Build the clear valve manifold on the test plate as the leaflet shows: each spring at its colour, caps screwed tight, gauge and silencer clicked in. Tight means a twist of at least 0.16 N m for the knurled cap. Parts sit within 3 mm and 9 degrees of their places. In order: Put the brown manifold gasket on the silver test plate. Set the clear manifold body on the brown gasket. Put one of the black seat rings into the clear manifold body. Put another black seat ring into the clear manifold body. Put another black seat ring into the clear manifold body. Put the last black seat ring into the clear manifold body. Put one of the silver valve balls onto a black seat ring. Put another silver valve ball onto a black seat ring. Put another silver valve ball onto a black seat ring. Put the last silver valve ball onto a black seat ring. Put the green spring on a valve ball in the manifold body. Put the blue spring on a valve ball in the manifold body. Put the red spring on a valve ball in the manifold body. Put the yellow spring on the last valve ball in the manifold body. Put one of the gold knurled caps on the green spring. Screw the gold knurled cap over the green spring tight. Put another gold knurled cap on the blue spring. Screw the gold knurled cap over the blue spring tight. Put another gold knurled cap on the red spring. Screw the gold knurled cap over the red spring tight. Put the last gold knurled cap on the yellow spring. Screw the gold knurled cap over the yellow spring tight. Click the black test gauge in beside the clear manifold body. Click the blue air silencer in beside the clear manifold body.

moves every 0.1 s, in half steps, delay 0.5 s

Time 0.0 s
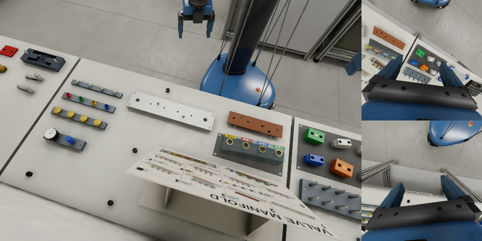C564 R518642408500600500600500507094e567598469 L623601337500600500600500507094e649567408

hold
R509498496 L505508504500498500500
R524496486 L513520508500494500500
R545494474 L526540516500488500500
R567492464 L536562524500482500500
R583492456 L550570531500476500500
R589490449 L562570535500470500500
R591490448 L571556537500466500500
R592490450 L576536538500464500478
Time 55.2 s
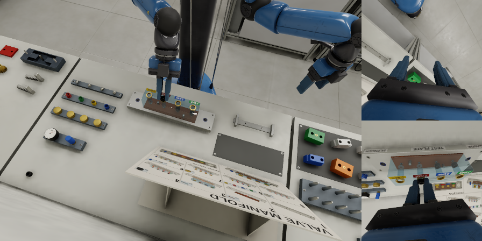C564 R491649342493581442599500488015e460610446 L616645354500600500595500531064e566610411

R500500500500500500509
hold
hold
hold
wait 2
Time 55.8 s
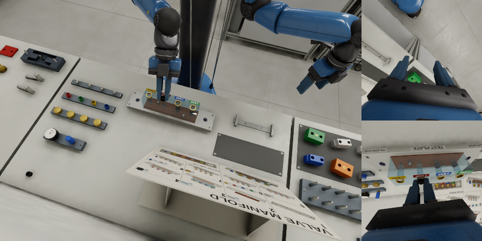C564 R491649342494581442599500488015e459610447 L616645354500600500595500531064e566610411

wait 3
R494492495
R484484490
R462484478502502499500
R439486464502504501500
R419488453502504501500
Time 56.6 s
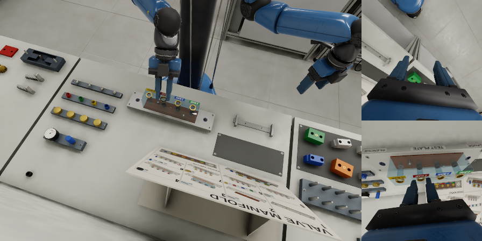C564 R491649342494581442599500488024e459610447 L616645354500600500595500531064e566610411

R409490448502504499500
R404490445502506499500
R404490445502506501506
R404488445502504501500
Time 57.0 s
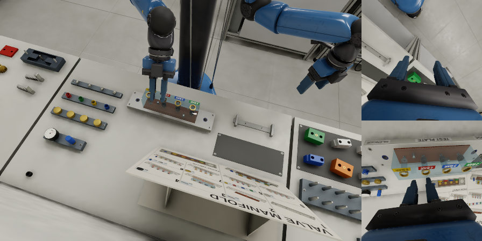C564 R485647338493581442599499488024e460610446 L616645354500600500595500531064e566610411

R406488445502504499500
R406490445502506499500
R404490445502506501500
R404488445502504501500
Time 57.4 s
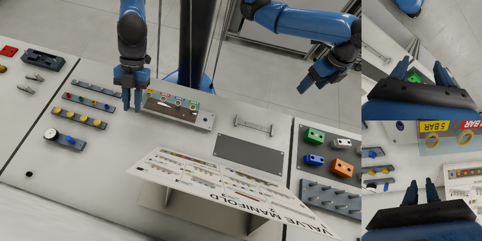C564 R465644326491582444599500484024e461610439 L616645354500600500595500531064e566610411

R404488445504504499500
R406488445504506499500
R406488445502506499500
R404490445502506499500
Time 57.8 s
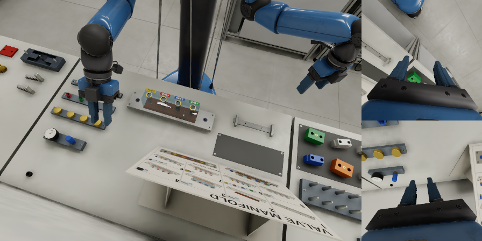C564 R444642314490584446598500481030e458608426 L616645354500600500595500531064e566610411

R404488445502506501500
R406488445502504501500
R409490448502504499500
R419490453502504499500
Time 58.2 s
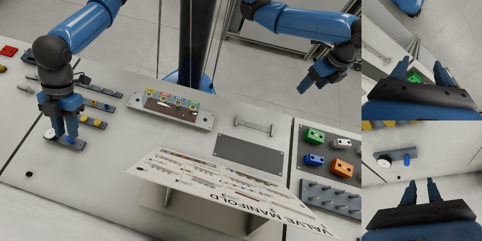C564 R423640301489585449597499477030e451602410 L616645354500600500595500531064e566610411

R432492460500504500500
R449498469500504500500
R465502479
R484506488
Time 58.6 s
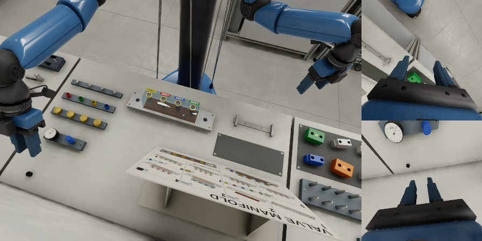C564 R402638289487586451597500474030e440592394 L616645354500600500595500531064e566610411

R497510497
hold
hold
R500500500
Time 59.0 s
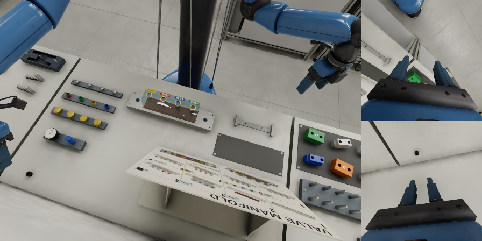C564 R388637281486587452596499471030e430577382 L616645354500600500595500531064e566610411

hold
hold
L500500500
R500508500e500508500 L500508500e500508500
R501522502e500524500 L500522500e500524500
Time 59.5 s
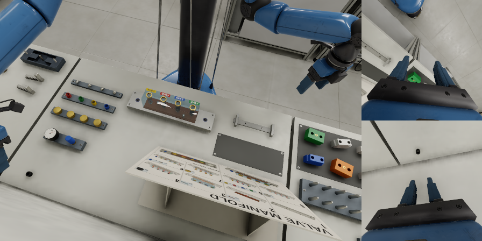C564 R387639280486587452596499471030e428573380 L616645354500600500595500531064e566610411

R501538502e500536500 L500538500e500536500
R500550500e499536496 L500548500e499540502
R499548498e499534496 L500548500e499540502
R500542500e499536498 L500542500e498540501
R500538500e500538500 L500538500e500540500
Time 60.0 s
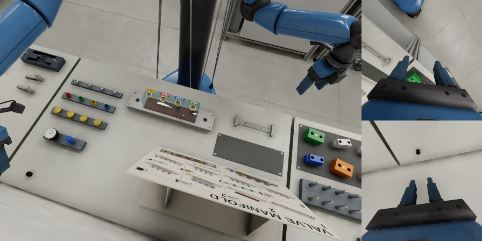C564 R387640280486586452596499471030e428573379 L616647354500600500595500531064e566611411

R501536502e500540500 L501536502e500540500
R500536500e500540500 L501536502e500540500
R500538500e500540500 L500538500e500540500
R500532500e502544501 L500532500e502540499
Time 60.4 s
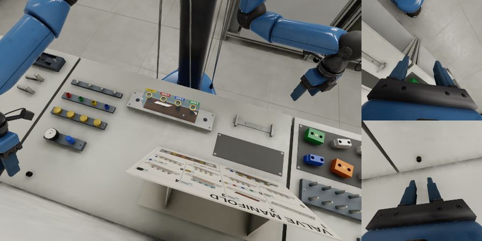C564 R387651280486587452596499471030e428581379 L616657353500600500595500531064e565619411

R500518500e503538503 L500518500e501532498
hold
hold
R501498502
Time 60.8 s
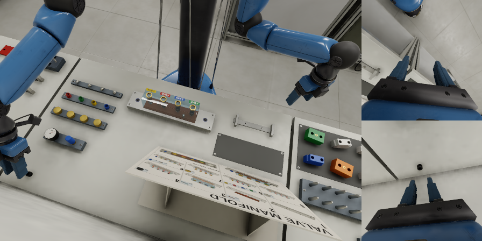C564 R387659280486587452596499471030e428590379 L616666354500600500595500531064e565628411

hold
hold
R500508500
R501518502501500502500
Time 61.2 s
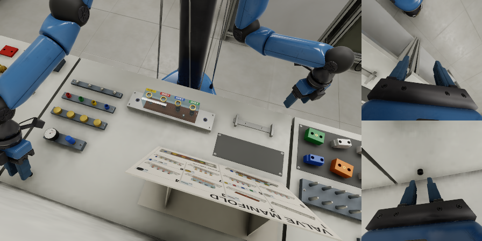C564 R387663280486587452596499471030e428597379 L616669353500600500595500531064e566634411

R501524504
R503526503
R501522504
R501514502
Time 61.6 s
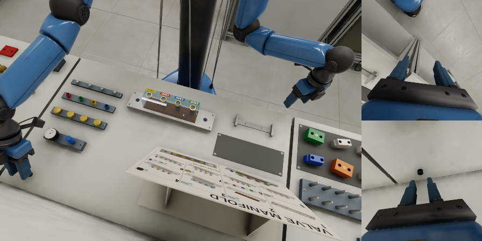C564 R387663280486586452596499471030e428597380 L616669354500600500595500531064e566634411

R500506500
hold
hold
R500500500500500500470
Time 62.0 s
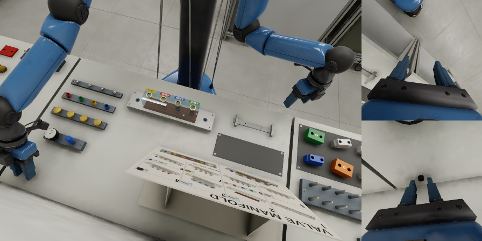C564 R387668281485587452596500471030e428596379 L616669354500600500595500531064e566634411

hold
hold
hold
hold
hold
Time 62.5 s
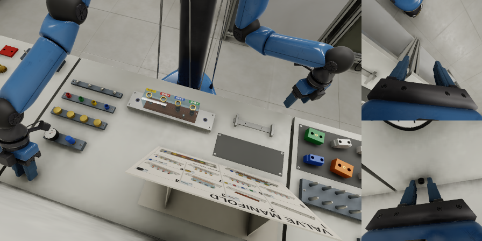C564 R387669281485587452596500471030e428595378 L616669354500600500595500531064e566634411

hold
hold
R501498502 L500498500
R501488502e500488500 L500490500e500490500
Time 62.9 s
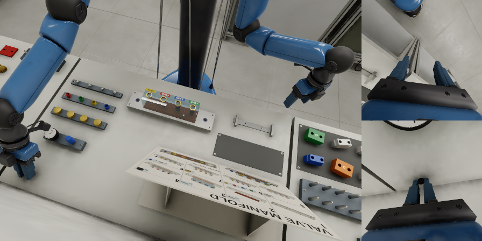C564 R387670281485587452596500471016e428594378 L616669354500600500595500531064e566634411

R500474500e499470496 L500474500e500474500
R500460500e499460498 L500460500e500462500
R501450502e501464504 L501450502e502458499
R501444502e504466505 L501446502e501458498
R501454502e501460502 L500454500e500458500
R501458502e499456498 L500456500e500458500
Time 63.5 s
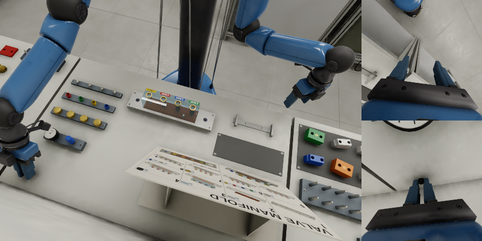C564 R387669281485587452596500471015e428594378 L616668353500600500595500531064e566633411

R500458500e499456498 L500458500e500458500
R500460500e499456498 L500460500e500458500
R500464500e499452496 L500464500e499458502
R500474500e498454492 L500476500e497464503
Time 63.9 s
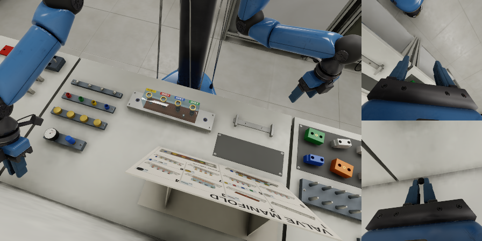C564 R387658281485586452596500471015e428586379 L616658354500600500595500531064e566624410

hold
hold
L500498500
hold
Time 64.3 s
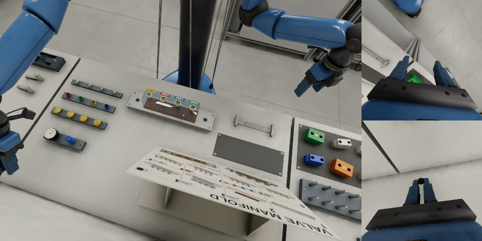C564 R387649281485587452596500471015e428576379 L616648353500600500595500531064e566615410

hold
R516498512502500499500
R532498524
R553500538502500499500
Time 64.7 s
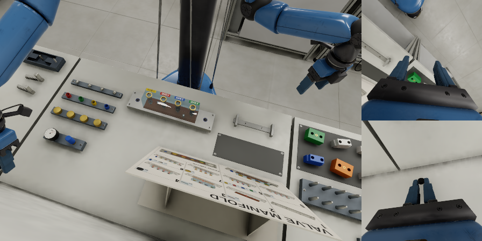C564 R387646281485587452596500471015e428570378 L616646354500600500595500531064e566610411

R569500548504500499500
R580500558506500498500
R587500562506500498500
R590500563506500498500
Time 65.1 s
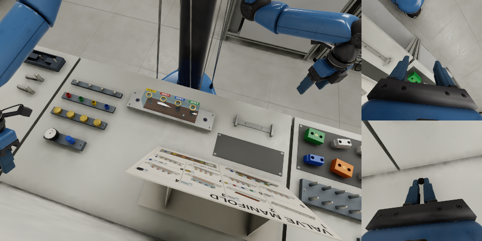C564 R388646281486587453596500471015e429573379 L616645353500600500595500531064e566610411

R587500562506500498500
R587502562505500496500
R590502563505500496500
R590500563506500498500
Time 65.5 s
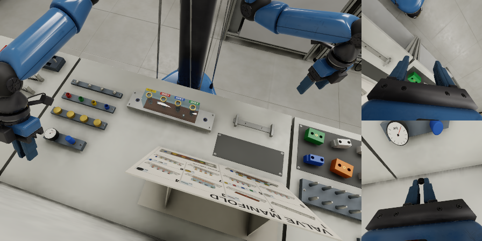C564 R402645291486588455596500471015e439590393 L616645353500600500595500531064e566610411

R590500563506500498500
R590502563508500498500
R590502563508500498500
R589500561506500498500
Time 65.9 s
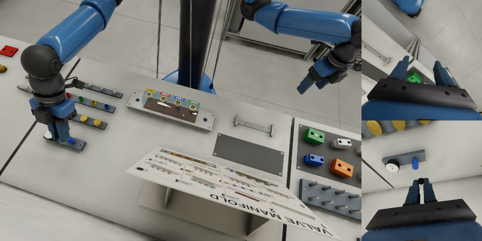C564 R422645305487590458596500471015e449601407 L616645353500600500595500531064e566610411

R589500561506500498500
R587500562506500498500
R587500562505500496500
R579502556505500496500
